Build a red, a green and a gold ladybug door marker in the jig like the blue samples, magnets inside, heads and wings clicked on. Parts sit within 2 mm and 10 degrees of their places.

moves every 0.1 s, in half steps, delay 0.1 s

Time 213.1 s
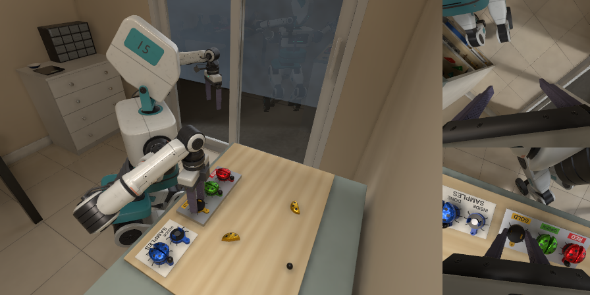C535 R480659390500600500532500595048e423621351 L486649565500600500456500590128e419600595

hold
hold
R500502500500500500512
hold
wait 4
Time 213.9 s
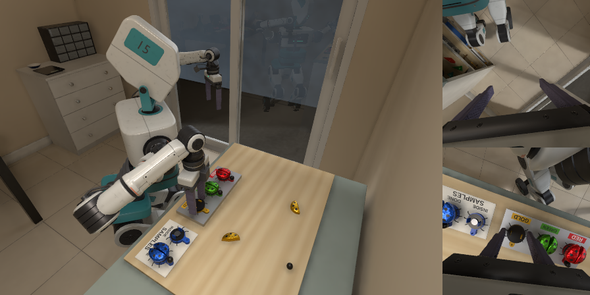C535 R479659390500600500531500595060e423621351 L486649565500600500456500590128e419600595

R500488500
R500468500
R509452493500510500500
R524448478500526500500
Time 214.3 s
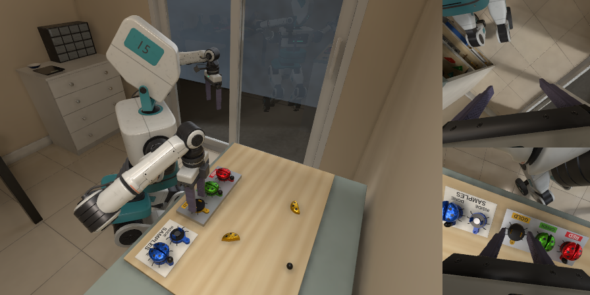C535 R480653389500600500534500594060e424618351 L486649565500600500456500590128e419600595

R539456463500542500516e509456511
R552474452500554500500e507456513
R556488446500562500500
R554496446500564500500
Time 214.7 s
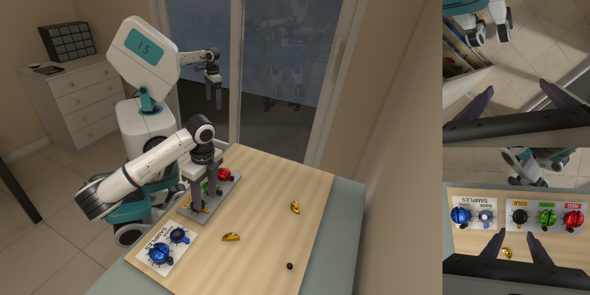C535 R490646380499600501567500574070e427609353 L486649565500600500456500590128e419600595

R554502448498564498500
R556506448498564498500
R552514450498560500500
R545522455498550500500
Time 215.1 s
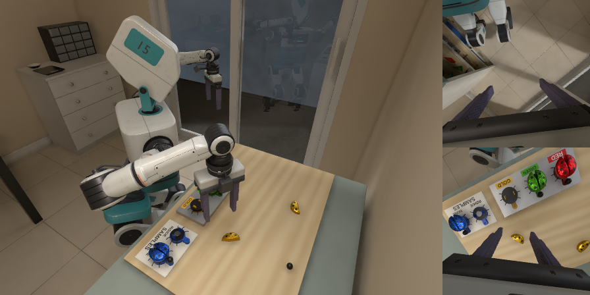C535 R502648368499600500594501535076e432603354 L486649565500600500456500590128e419600595

R535528466498536498500
R522530480500524498500
R511526491500514498500
R504518498
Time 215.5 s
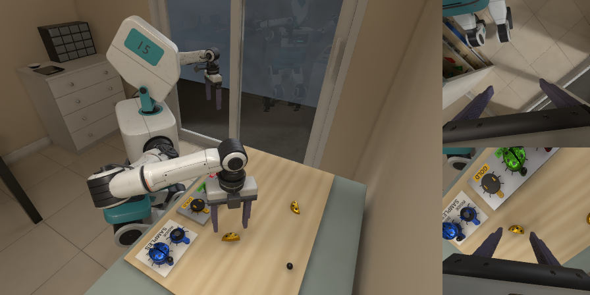C535 R507654363500600501599500515076e435603354 L486649565500600500456500590128e419600595

R500508500
R498504500498500500500
hold
R500500500
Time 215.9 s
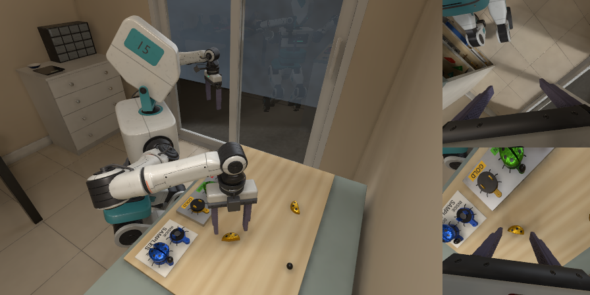C535 R507655363500600500599500515076e434603354 L486649565500600500456500590128e419600595

hold
R500510500
R500530500e494502500
R500542500
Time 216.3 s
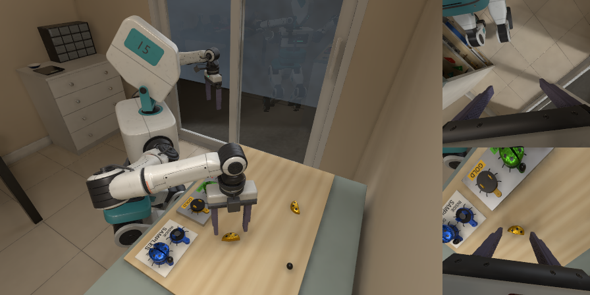C535 R507658363500600500599500515076e434604354 L486649565500600500456500590128e419600595

R498540500500502500500
R500528500500502500460
R500514500500500500460
R500506500500500500460
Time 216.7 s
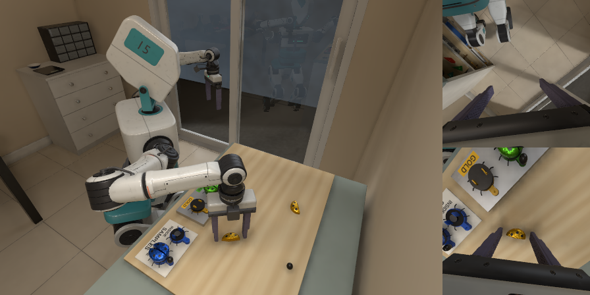C535 R507664363500600500599500514076e433605353 L486649565500600500456500590128e419600595

hold
hold
R500498500500500500460
R500500500500500500490
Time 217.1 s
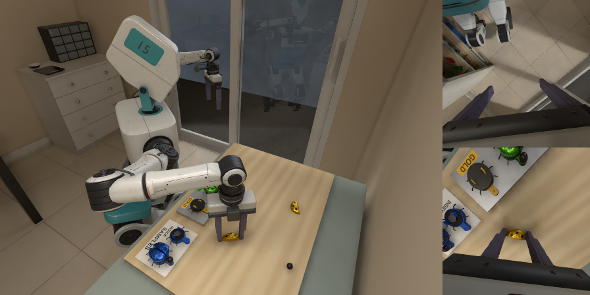C535 R507665363500600500599500514055e433605353 L486649565500600500456500590128e419600595

R500500500500500500490
R500500500500500500490
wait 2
R500476500
R498450504500502500500
R485432517500514500500
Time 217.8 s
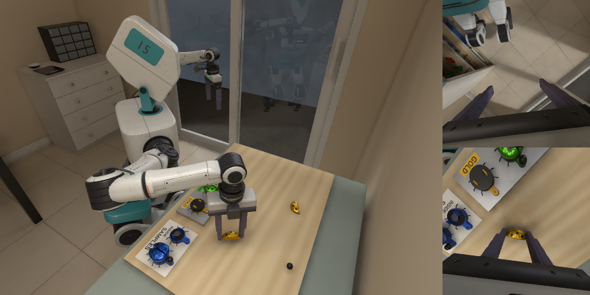C535 R507659363500600500599500514055e433603354 L486649565500600500456500590128e419600595

R469426534500530500500
R450442556502542500500e471490512
R434466575502550500500e466516501
R428486581502554500500e466528495
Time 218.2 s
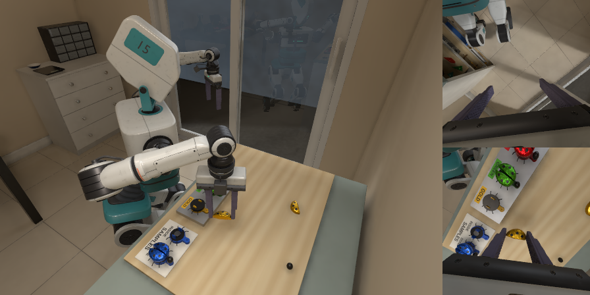C535 R497647375501600499599499484055e427601357 L486649565500600500456500590128e419600595

R426498583502554502500e477534490
R432508577502544502500e487536487
R443514564502532502500e495532488
R465522539504518502500e503534484
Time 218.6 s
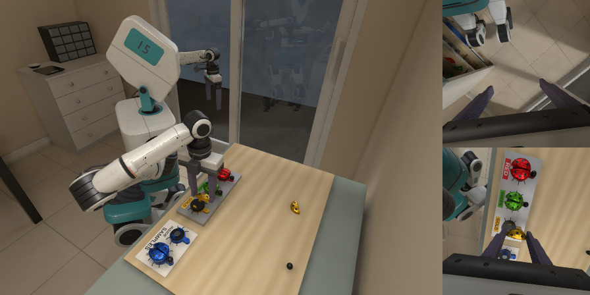C535 R483648391501600499588499453055e423608355 L486649565500600500456500590128e419600595

R487528517e505530486
R498524506
R500514502500500500500
hold
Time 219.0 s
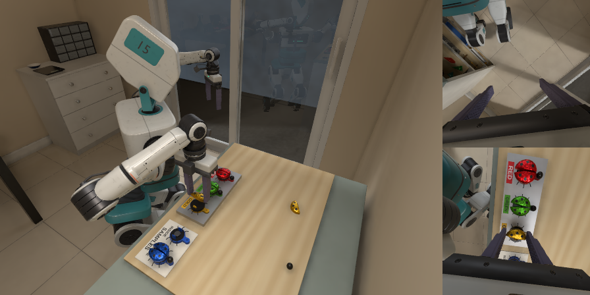C535 R481652393500600500587500450055e423612353 L486649565500600500456500590128e419600595

hold
R500502500
hold
hold
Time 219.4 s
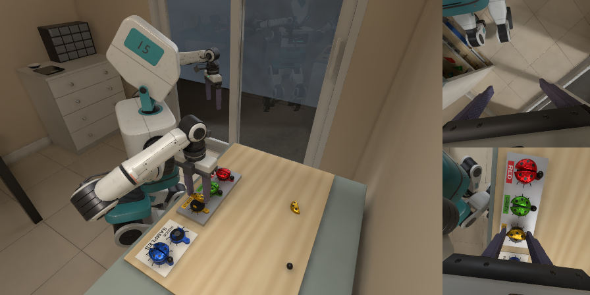C535 R481653393500600500587500450055e423612353 L486649565500600500456500590128e419600595

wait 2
R502502500
R502508500
R500512502
R498514502
R498514500
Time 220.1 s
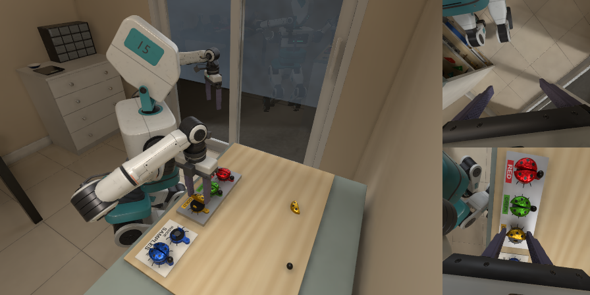C535 R481655393500600500587500450055e423613353 L486649565500600500456500590128e419600595

R500512500
R502510500
hold
hold
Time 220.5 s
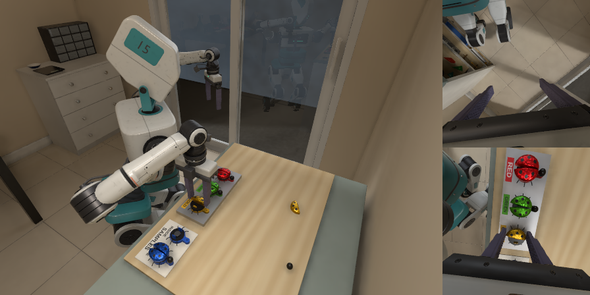C535 R481657393500600500587500450055e423614352 L486649565500600500456500590128e419600595

hold
R500502500500500500510
R500502500500500500507
hold
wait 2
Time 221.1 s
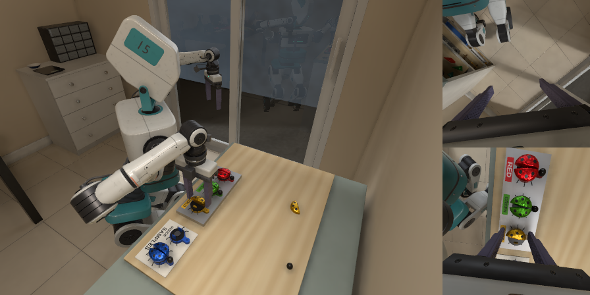C535 R481657393500600500587500450065e423614352 L486649565500600500456500590128e419600595

hold
R500492500
R500476500
R502472502
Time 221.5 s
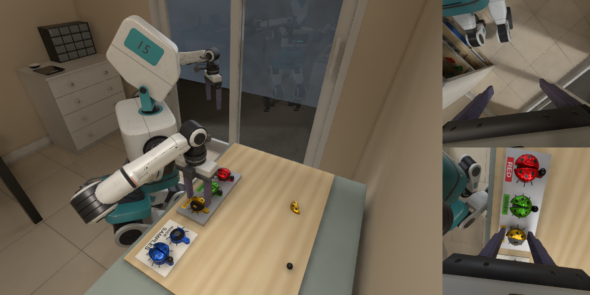C535 R481656393500600500587500450062e423613353 L486649565500600500456500590128e419600595

R506480504
R507492509500500500460
R509498511500500500460
R509502511500500500460
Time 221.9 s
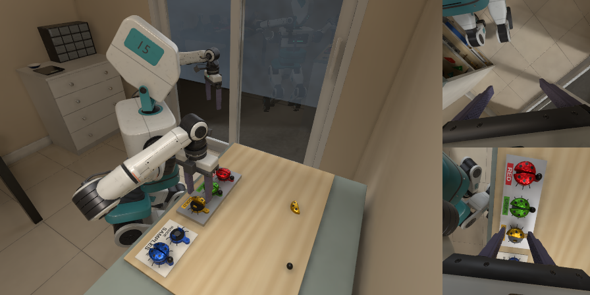C535 R482652395500600500587500450062e426611353 L486649565500600500456500590128e419600595

R506504504500500500460
R502504500500500500463
R500504500
R500506500
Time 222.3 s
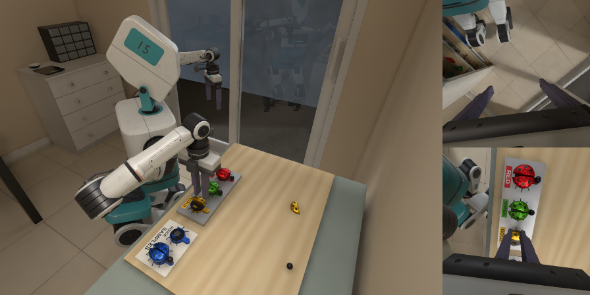C535 R483653396500600500587500450022e427610353 L486649565500600500456500590128e419600595

R500508500
R500508500
hold
hold
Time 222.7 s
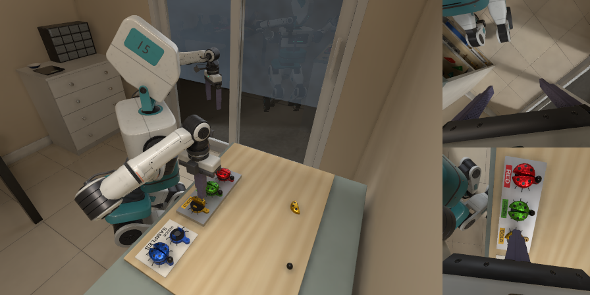C535 R483654396500600500587500450000e426611352 L486649565500600500456500590128e419600595

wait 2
R500510500
R498516500
R498522500
R500526500
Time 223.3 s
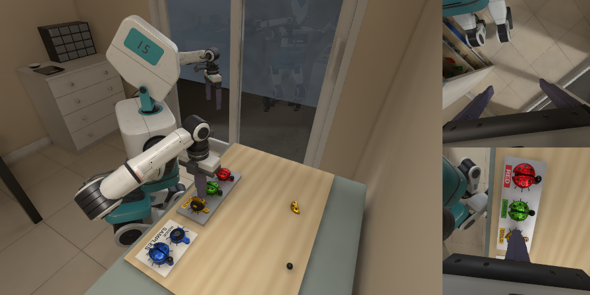C535 R483654396501600500587499450000e426611352 L485649565500600500456500590128e419600595

R500526500
R500522500
R500512500
R500504500
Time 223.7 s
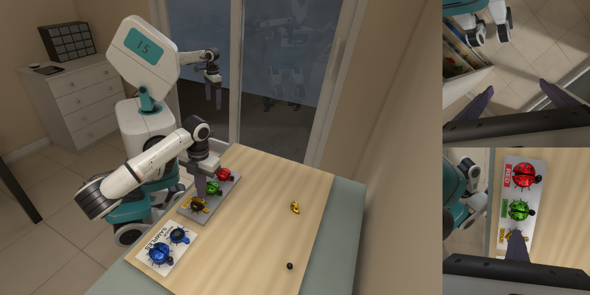C535 R483655396500600499587500450000e427611352 L485649565500600500456500590128e419600595

R500500502
hold
hold
hold
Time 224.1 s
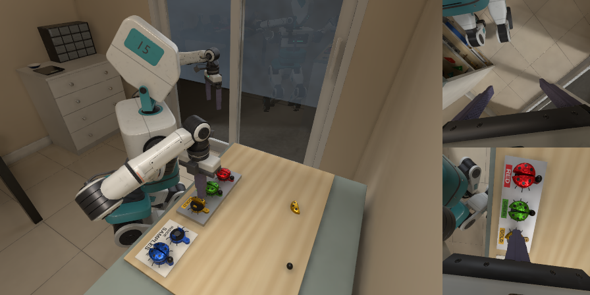C535 R483654396500600500587500450000e427611352 L486649565500600500456500590128e419600595

hold
R506478498500502500540
R518458499500506500540
R554462498500516500540
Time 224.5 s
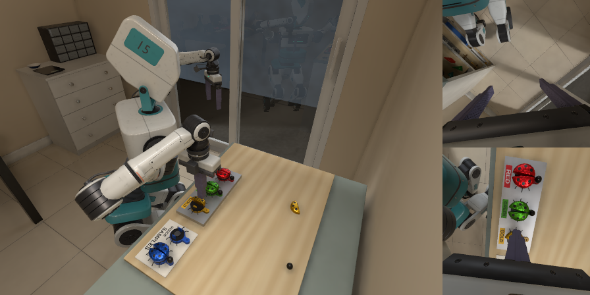C535 R484651396500600500586500449000e429608353 L486649565500600500456500590128e419600595

R590476497500526500540
R615488497500538500540e581444516
R623496497500546498540e584444524
R627500497500552498523
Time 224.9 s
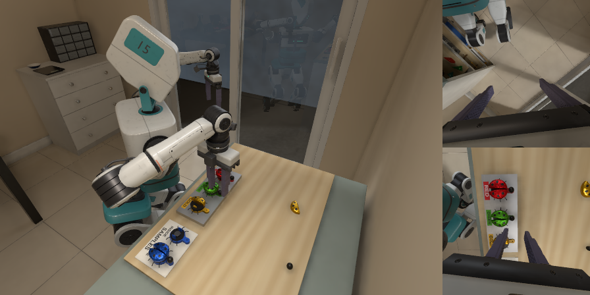C535 R504646395499600500572501431063e446597356 L486649565500600500456500590128e419600595

R627500497500556498500
R627500497500556498500
R625500497500556498500
R627504495498554496500
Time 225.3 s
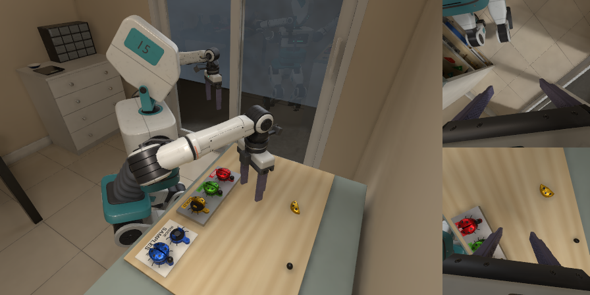C535 R531646394498600500539501408076e467588365 L486649565500600500456500590128e419600595

R627506497498550496500
R612514498500542496500
R592522497500532496500
R564526499500520496500
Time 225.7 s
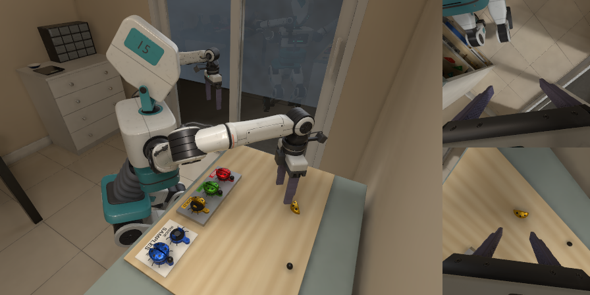C535 R556649394499600500505500400076e485586377 L486649565500600500456500590128e419600595

R538528501498512498500
R516522501498506498500
R504514500500502498500
R500508500
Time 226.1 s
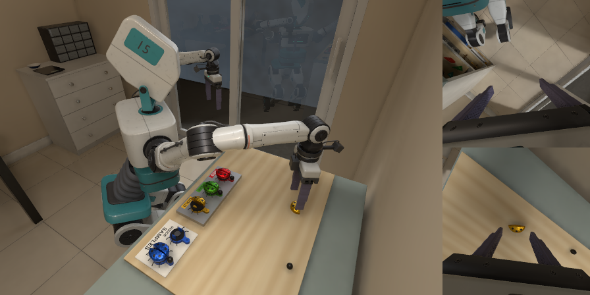C535 R563654394499600500497500400076e489588380 L486649565500600500456500590128e419600595

hold
hold
hold
R500520500
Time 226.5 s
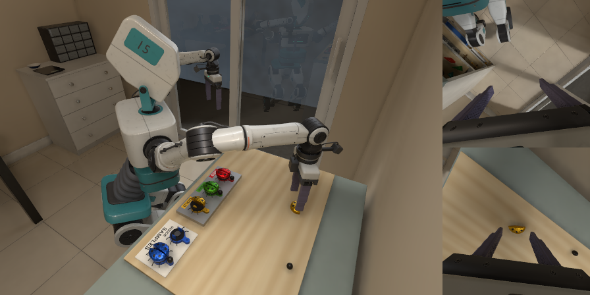C535 R563655394500600500497500400076e489588379 L486649565500600500456500590128e419600595

R502540500
R502546498
R500536498500502500460
R500522500500500500460
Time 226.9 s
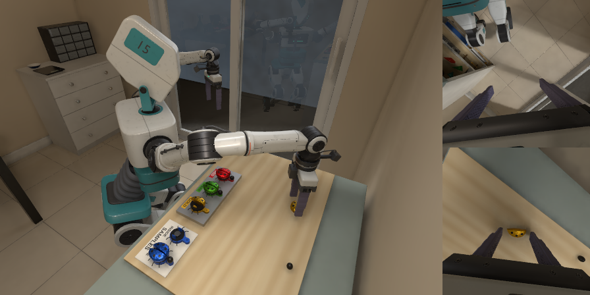C535 R563663393500600500496500400076e490590378 L486649565500600500456500590128e419600595

R500508500500500500460
R500502500
hold
R500500500500500500460
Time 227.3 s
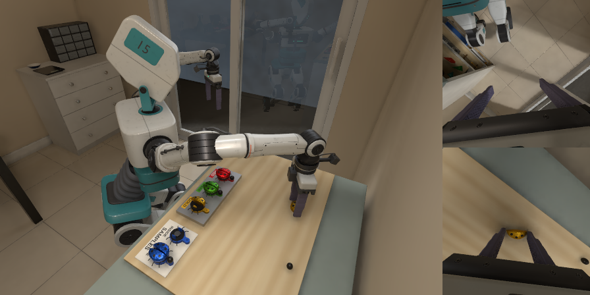C535 R563664393500600500496500400055e490591377 L486649565500600500456500590128e419600595

R500500502500500500490
R500500502500500500490
R500500500500500500490
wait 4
R500476500
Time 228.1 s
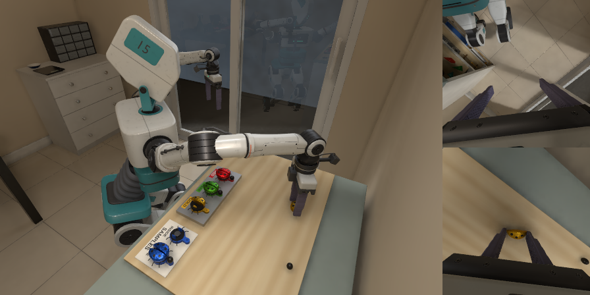C535 R563664393500600500496500400055e490591377 L486649565500600500456500590128e419600595

R496448500500496500500
R474428500500488498500
R444426498500478500500
R410444493500468500500
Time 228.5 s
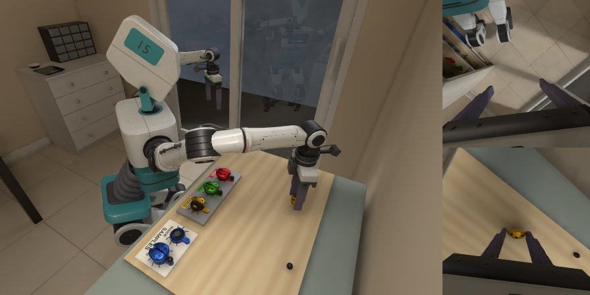C535 R559653393501600500502500400055e484587376 L486649565500600500456500590128e419600595

R388468492500460502500e408500445
R376486491500454502500
R374496491500452504500
R374500491500450504500
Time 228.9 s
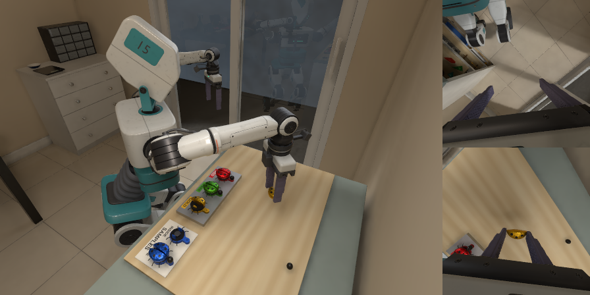C535 R535646392502600500533500406055e462590363 L486649565500600500456500590128e419600595

R374502491500448504500
R374502491498448504500e404540467
R374500493498450504500e401540477
R372500492500454504500e401548485
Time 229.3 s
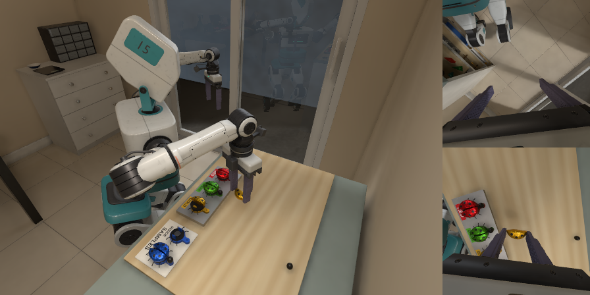C535 R508646390501600500566499425055e441600355 L486649565500600500456500590128e419600595

R374504491500458504500e402554491
R386508492500466504500
R406512495500476504500
R442520498500486502500
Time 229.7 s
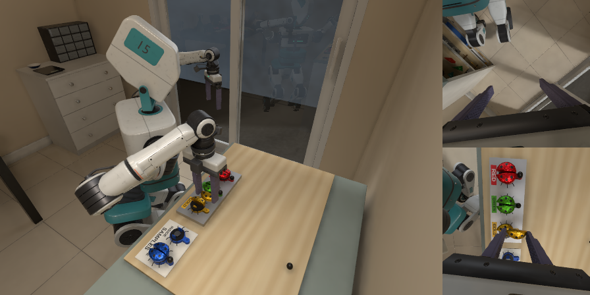C535 R483647388501600500584499446055e421612354 L486649565500600500456500590128e419600595

R474528498500494502500
R492522499
R498512500
R500506500
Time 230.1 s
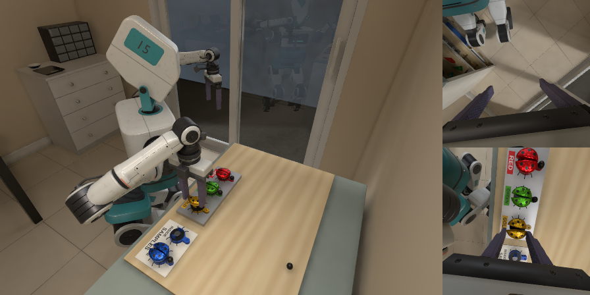C535 R478652388500600500587500450055e418616354 L486649565500600500456500590128e419600595

hold
hold
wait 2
R500502500500498500500
R500504500
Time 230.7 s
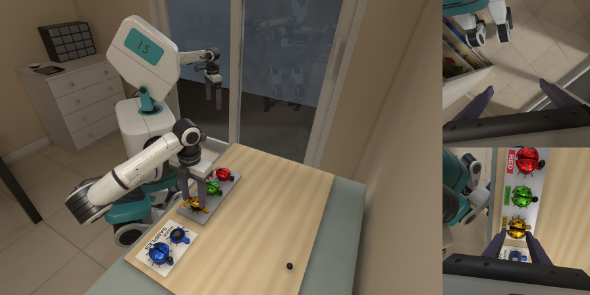C535 R478653388500600500587499450055e418616353 L486649565500600500456500590128e419600595

R500508500500498500500
R500512500
R500514500
R500514500
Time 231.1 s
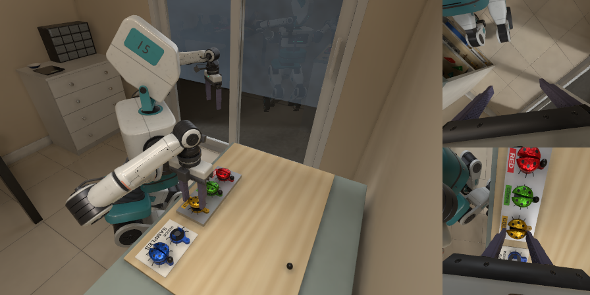C535 R478655388500600500587499451055e418618353 L486649565500600500456500590128e419600595

R500512500
R500508500
R500504500
hold
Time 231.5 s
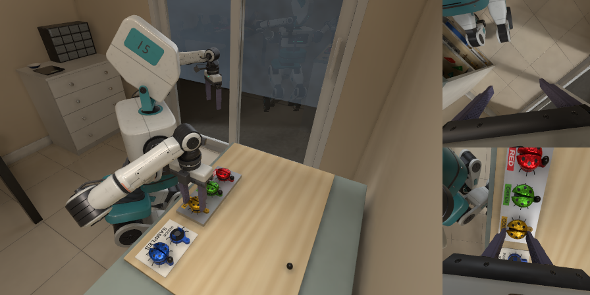C535 R478657388500600499587499451055e418619353 L486649565500600500456500590128e419600595

hold
R500504500502500500510
R500504500502500500507
hold
hold
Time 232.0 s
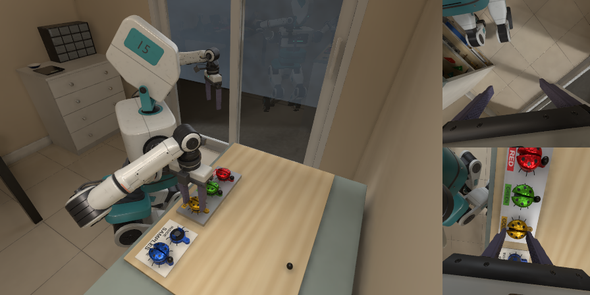C535 R477657388500600500587500451063e417619353 L486649565500600500456500590128e419600595

hold
hold
R500490500
R502474500
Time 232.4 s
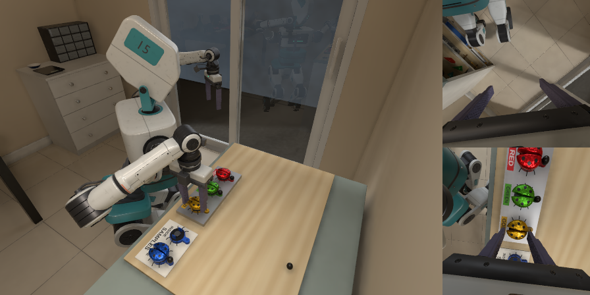C535 R478656388500600500587500451062e417619353 L486649565500600500456500590128e419600595

R500472498
R497482492
R495492488500500500460
R495498486500500500460
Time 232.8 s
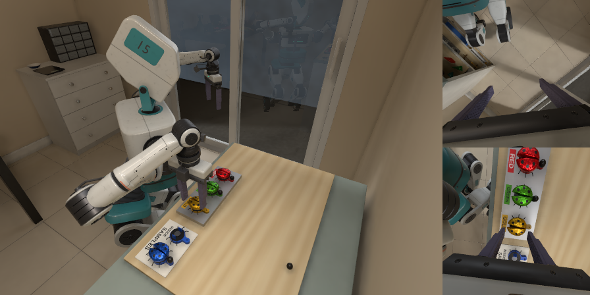C535 R477652386501600500587500451062e418618353 L486649565500600500456500590128e419600595

R497502486500500502460
R499504492
R500504498498500500460
R500504500498500498476
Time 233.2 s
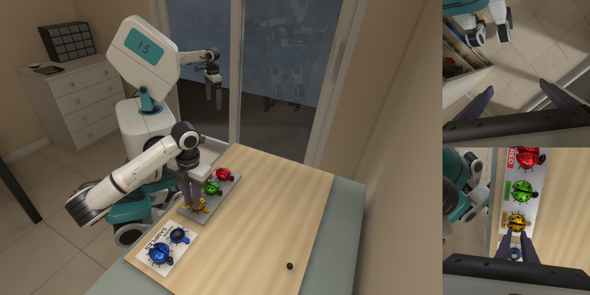C535 R477653384500600500587500451022e417619353 L486649565500600500456500590128e419600595

R500506500
R500508500
R500508500
hold
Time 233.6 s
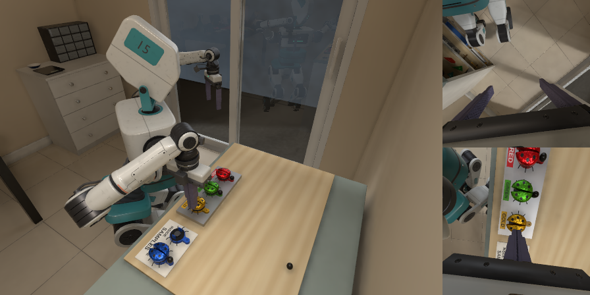C535 R477654384501600500587499451000e416620353 L486649565500600500456500590128e419600595

hold
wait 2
R500510500
R500516502
R500522500
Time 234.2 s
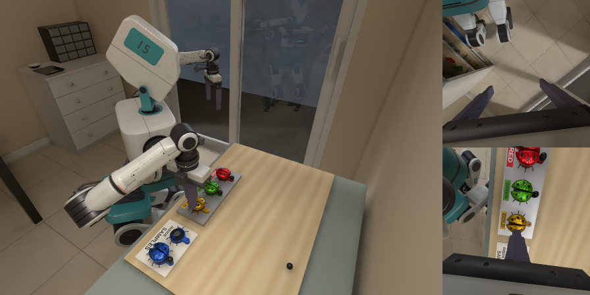C535 R477654384501600500587499451000e416620353 L485649565500600500456500590128e419600595

R500526500
hold
R498522500
R498512500
